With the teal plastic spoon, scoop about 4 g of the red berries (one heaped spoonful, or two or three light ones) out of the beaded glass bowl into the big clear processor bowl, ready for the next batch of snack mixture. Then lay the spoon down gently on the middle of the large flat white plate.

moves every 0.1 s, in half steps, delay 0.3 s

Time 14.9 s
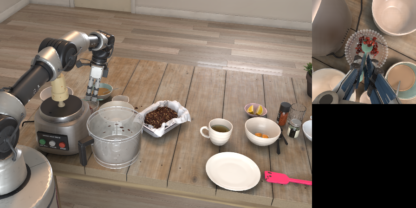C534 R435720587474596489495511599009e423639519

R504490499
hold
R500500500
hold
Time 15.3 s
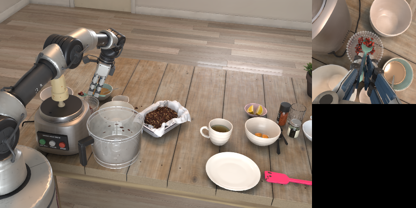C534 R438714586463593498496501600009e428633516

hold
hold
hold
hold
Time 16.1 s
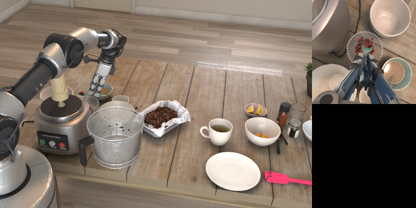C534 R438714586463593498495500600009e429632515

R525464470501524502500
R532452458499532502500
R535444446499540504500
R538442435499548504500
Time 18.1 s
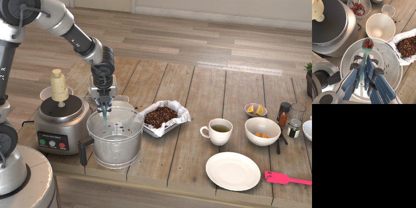C534 R457691519494592538599500517009e417572458

R499502498
hold
hold
R500508500498500501500
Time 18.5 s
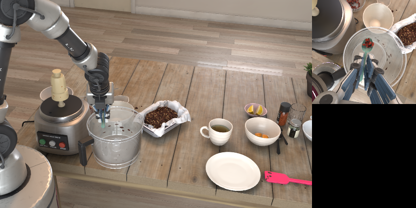C534 R457692513498593537600500506009e416571455

R500520500496500501500
R502536501488500503500
R504546505479500506500
R503548510467498509500
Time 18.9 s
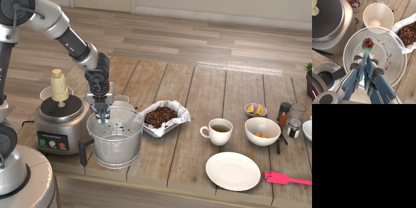C534 R457693513498593537600500506009e416572456

R503544512458496512500
R506534513453496509500
R507524517450496508500
R505514519452494505500
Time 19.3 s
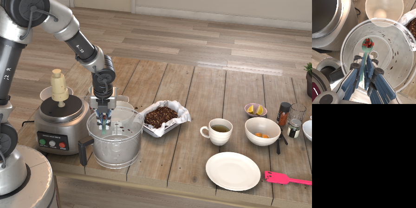C534 R457702514493597523600506507009e423576464

R506508521449492504500
R507504523451492502500
R506504527451492502500
R504504528451490502500
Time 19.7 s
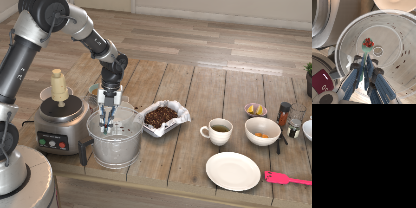C534 R459707517486598487599515507009e429587481

R502502529451490502500
R499502527454490500500
R498502523463492500500
R498502515473494499500
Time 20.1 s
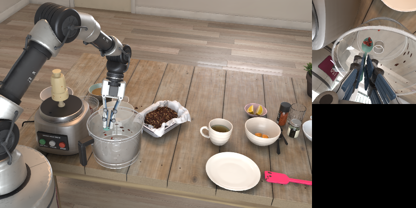C534 R460708523487587452598519507009e432603498

R499502511484496501500
hold
R500500500498500501500
hold
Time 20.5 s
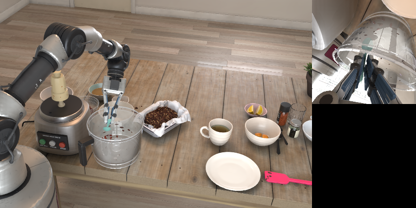C534 R460708528490570429598520507009e432622510

hold
R499494498504500501500
R501484496509502502500
R502466491517502501500
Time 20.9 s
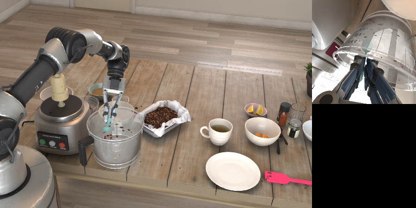C534 R460708528491568427598521507009e432625511

R501452489525502501500
R501430489536498502500
R501418498541490505500
R503418518537474506500
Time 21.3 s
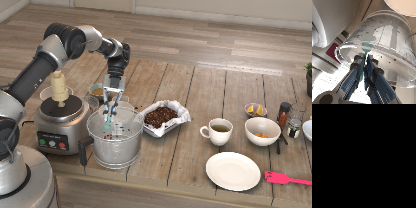C534 R460705527490572431598521507009e432619508

R504430543527460507500
R500452565516450506500
R497474576509446502500
R489496584508444500500
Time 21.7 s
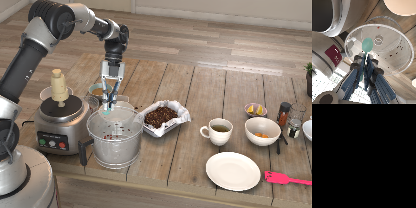C534 R460689527492588452596520521009e427597495

R482508590509442502500
R474522593510444507500
R469532594513446511500
R466540593517448516500
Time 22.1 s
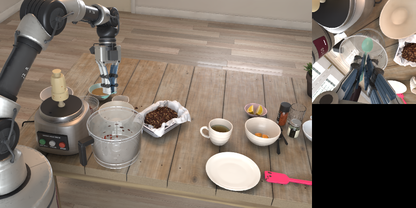C534 R460682542507592461580519557009e422597498

R463544590519448522500
R464546585517452524500
R465548583513452525500
R464550579509454524500
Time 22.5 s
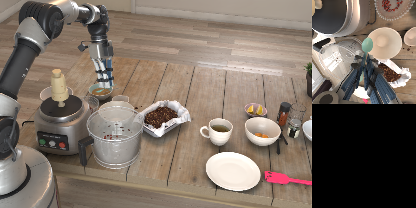C534 R454688562513595473550517585009e418604505

R466552570507458519500
R472554554505466509500
R477550538504476501500
R487538518503486495500
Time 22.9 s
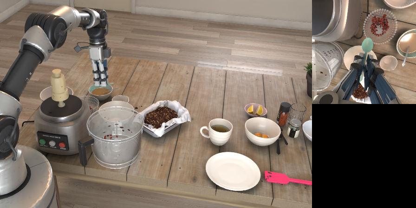C534 R446698579504599485514515598009e418616513

R492524509502494493500
hold
R500504500499500498500
hold
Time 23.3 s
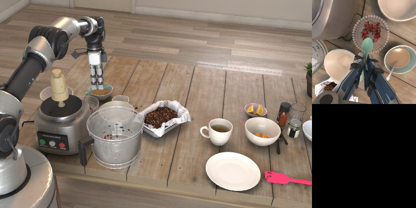C534 R441708588504599488495512599009e416627518

hold
R500500500500500494500
R499498498500500485500
R498498499503498472500
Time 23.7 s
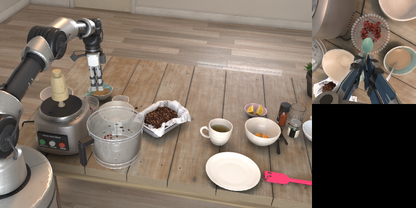C534 R441709588506599488494512599009e415627519

R496500499502498462500
R493506498501498452500
R491512498502498448500
R487520499501496446500
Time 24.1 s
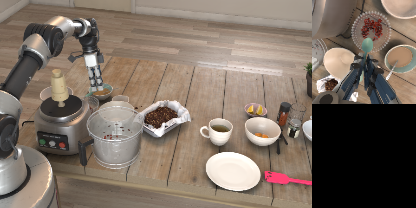C534 R441709588516598489495512599009e412624518

R484528501502496448500
R482538501502496456500
R484542501501496468500
R489540499500498479500
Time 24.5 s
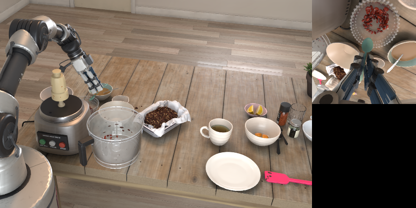C534 R439711588550586490498513599009e400622519

R492534500501500487500
R494526500500500500500
R496516499501500510500
R499512498500502523500
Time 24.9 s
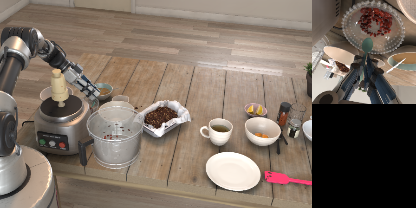C534 R436719588570571492499512599009e392631523

R500510500499504532500
R499508502499504532500
R494506502499504527500
R490506501500502521500
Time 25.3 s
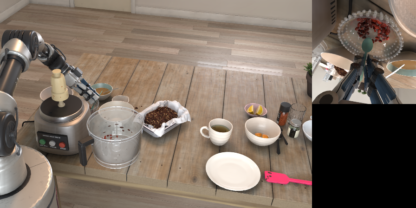C534 R435724588566575492499512599009e393632523

R485506500501502516500
R485506500500502515500
R487504499500502515500
R487506499499502517500
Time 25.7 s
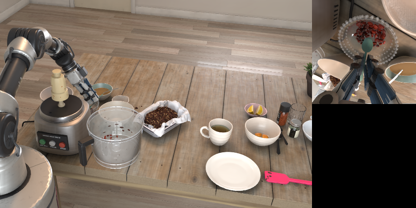C534 R434725588550586490499512599009e398630522

R488506501499502519500
R492504500500502523500
R496504499501504527500
R498500499500504529500
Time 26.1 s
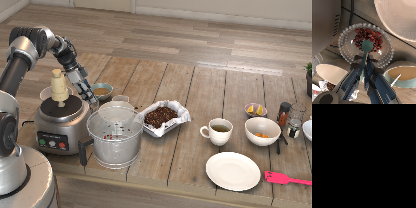C534 R431726588540591489499512599009e400630522

R496498499499504527500
R496496501499502525500
R498496499498502523500
R499496498501504525500
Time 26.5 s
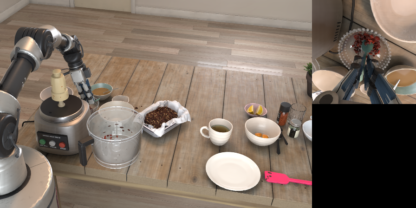C534 R430727588522597488499512599009e405630522

R503494497501504525500
R510490497500502523500
R514488498498502523500
R518486499499504525500
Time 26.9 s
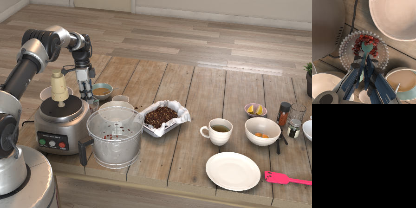C534 R429726588504599488499512599009e411631521

R522482498499504527500
R523478500501504527500
R522474504505502526500
R524470510510502522500
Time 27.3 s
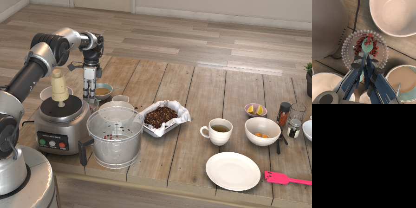C534 R431724587487598488499512599009e418635520

R524468512514502519500
R519474509514500513500
R512482507510500507500
R505490505
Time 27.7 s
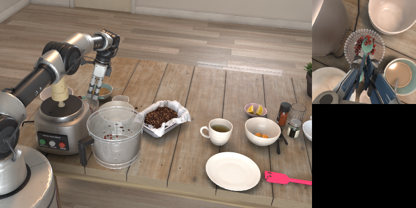C534 R436718588469595492499508600009e426641519

hold
hold
hold
hold
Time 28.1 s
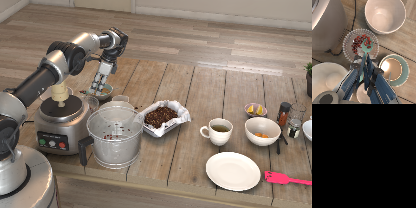C534 R439714590463593499499501600009e429640517

hold
R507494494500504500500
R514488490501510502500
R522478483501516502500
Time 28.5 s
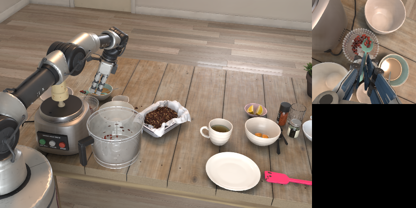C534 R439714590463593499499501600009e430640517

R528474475499520502500
R540462464499528502500
R550452450497538505500
R555444437497544505500
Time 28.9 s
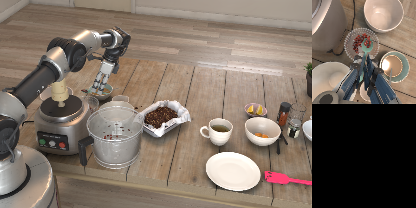C534 R442712588462592501505501600009e431634515

R554444426499548504500
R547446416501550502500
R540450407499552502500
R530456400498552501500
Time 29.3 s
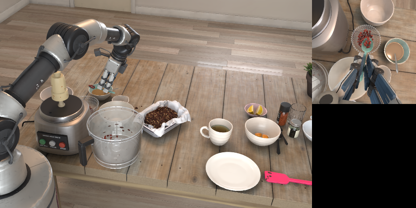C534 R452702578461591510530502595009e435617505

R522466394498550499500
R512474388497550497500
R504484389497550497500
R495492393497550497500
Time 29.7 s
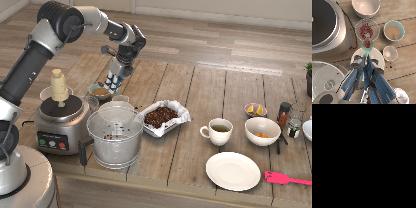C534 R460692559466591525563502577009e435595488

R489502397495550497500
R485514402493550498500
R483530409492548500500
R483558426486542502500
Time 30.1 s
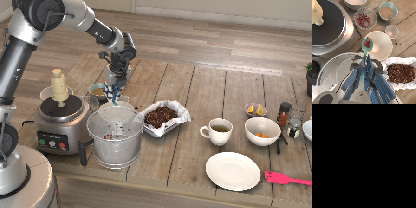C534 R462688536480591535587500549009e427580469

R486582444476534505500
R492582473465518508500
R499566498455504511500
R506542513449496512500
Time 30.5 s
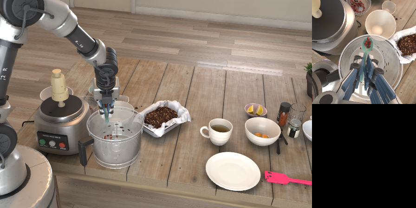C534 R458694518493593535599502516009e420574460

R507522519448494508500
R508508521450494506500
R506504521451492504500
R507502523451492502500
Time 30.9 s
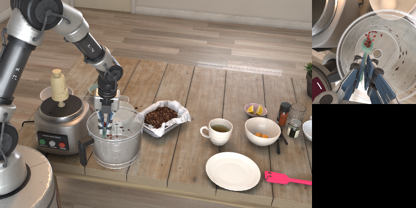C534 R458708515487599506599512507009e428582473

R503498526450492500500
R502498529448490500500
R502500530450490500500
R502502529456490500500
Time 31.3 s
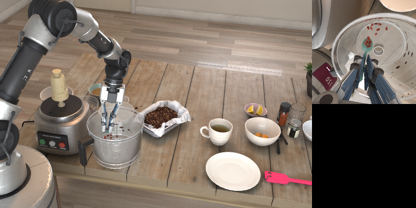C534 R459709519485594470598518507009e432594489

R498500523463492500500
R499500517473494499500
R497502511481496499500
hold
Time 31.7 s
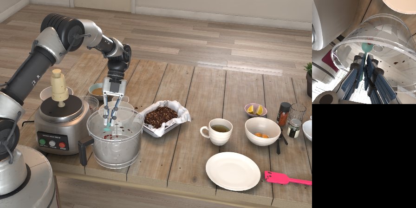C534 R460708526488578438598520507009e433614505

hold
hold
hold
hold
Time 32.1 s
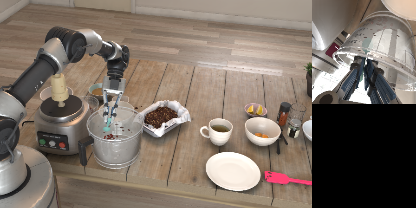C534 R460708528491568427598520507009e432625511

hold
R501492498502500501500
R501484496509502502500
R502468491517502501500
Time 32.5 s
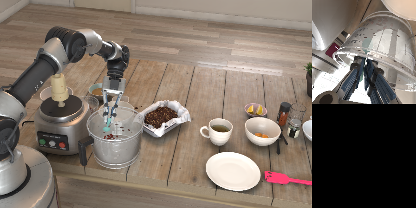C534 R460708528491568427598520507009e432625511

R501450487525502501500
R501430489534496503500
R503416497539488506500
R504418520535474507500
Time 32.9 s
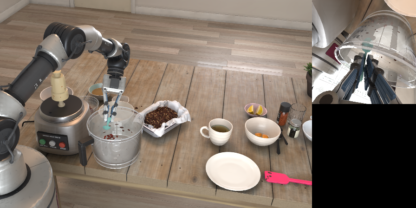C534 R460705527490572432598521507009e432618508

R504430543527460507500
R502454564516448504500
R499474575509444502500
R490494582507444502500
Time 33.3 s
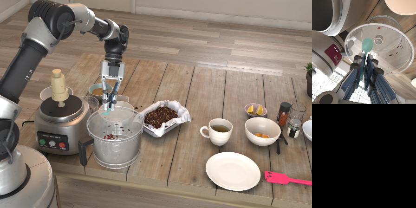C534 R461689527493587452596520521009e427597495

R481508588509444504500
R472522591512446507500
R466532593515448510500
R466540593517448516500
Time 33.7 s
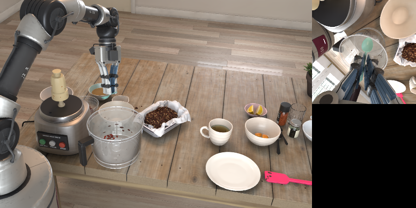C534 R460682542507591460579519558009e422597498

R465544589517450522500
R464546587516450527500
R465546583514452527500
R464548577511454524500
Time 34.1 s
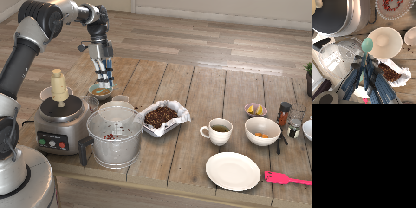C534 R454688561514595473550517585009e418603505

R466552570507458519500
R470556556505466509500
R477552538502476499500
R485538521502486493500
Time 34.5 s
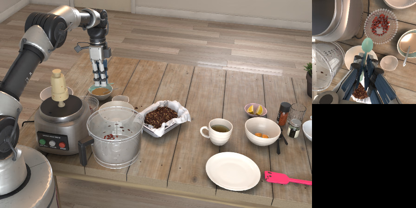C534 R446697579503599485514515598009e418615513

R492524509502494493500
R498512501
R500504500
hold
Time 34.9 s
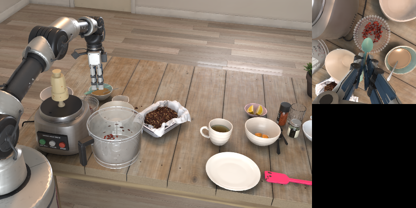C534 R441707588504599487495513599009e416627518

hold
R498504499500498494500
R495508497500498485500
R489514497503496474500
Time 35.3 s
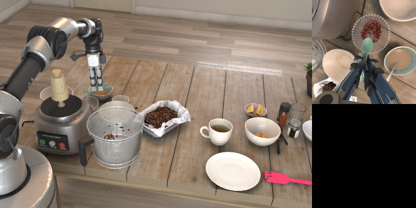C534 R441709588506599488494512599009e416627519

R486522496503494466500
R481532493504494462500
R480538495504494462500
R482540497501494468500
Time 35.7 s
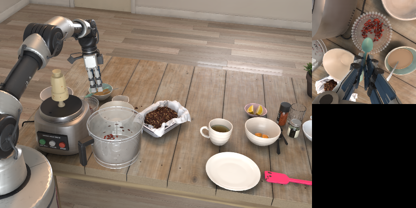C534 R440711588516598489494512599009e412624518

R485540498502496477500
R489538499501498483500
R489532499501498489500
R487524499500500500500
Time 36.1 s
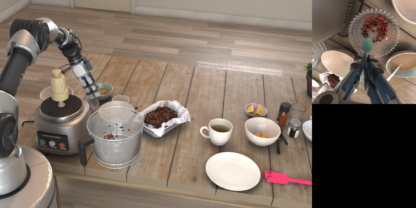C534 R436718586541591492493512599009e402622519

R485516498500502508500
R483510499500502515500
R483508499497502520500
R487508499497504526500
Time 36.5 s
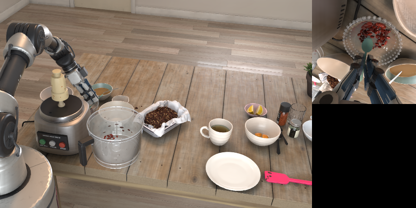C534 R434725586548587493492512599009e398626521

R491506498498504530500
R495502497499504532500
R496496499497504532500
R496494499497504534500
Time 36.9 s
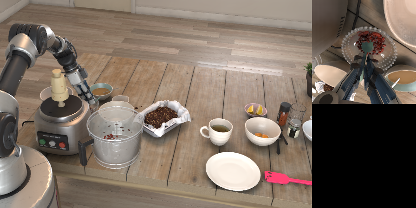C534 R430727586536593491493513599009e401626521

R498494499499504534500
R504490499498504530500
R510488499497502528500
R518486499498504530500
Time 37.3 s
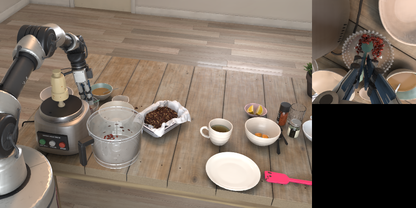C534 R429726586513599488493513599009e408627520

R524484497497504532500
R525480499499504534500
R523478500502504530500
R521470500507502525500
